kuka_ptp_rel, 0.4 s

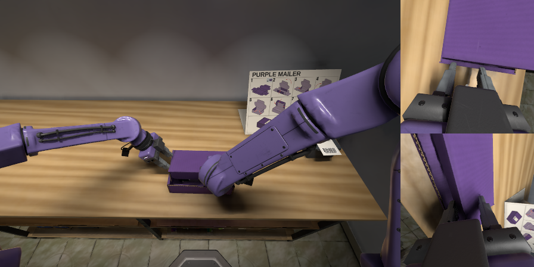R joints 140 2 43 131 -91 -50 50, 407 -45 123, 50 -2 -87, 87 -3 50, 44. L joints 106 50 54 106 -47 -52 -41, 476 131 82, -1 -48 -88, -100 3 -1, 44. Torso joints 751. Base. Head 0 50. Camera 124 1 663, 64 0 -76, 0 -100 0

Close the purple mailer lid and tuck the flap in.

R: PTP_REL {A1 -8.90, A2 10.99, A3 3.03, A4 -9.69, A5 32.05, A6 -3.73, A7 -36.67}
R: GRIP(60.0)
L: PTP_REL {A1 0.05, A2 0.03, A3 -0.01, A4 0.06, A5 -0.02, A6 -0.01, A7 0.04}
L: GRIP(44.5)
